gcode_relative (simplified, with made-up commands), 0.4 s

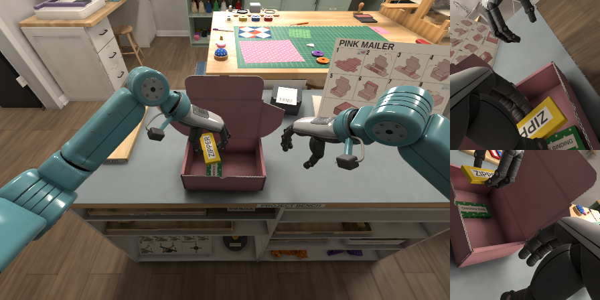R 481 -179 954, 5 3 -100, 82 57 6, 50, tips 15 14 125, 21 79 125, 4 79 126. L 519 37 934, 0 -3 -100, -24 97 -3, 35, tips 15 -19 124, 21 -69 125, 4 -69 125. Base. Head 0 48. Camera 158 0 1331, 67 0 -74, 0 -100 0

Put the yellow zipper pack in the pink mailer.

T1 G91 G1 X0.0 Y0.0 Z0.0 A0.0 B0.0 C0.0 S50.0
T2 G91 G1 X15.2 Y-61.7 Z-31.1 A0.7 B0.5 C-13.2 S20.6
T2 M100 (middle) 0.9 1.0 -0.9
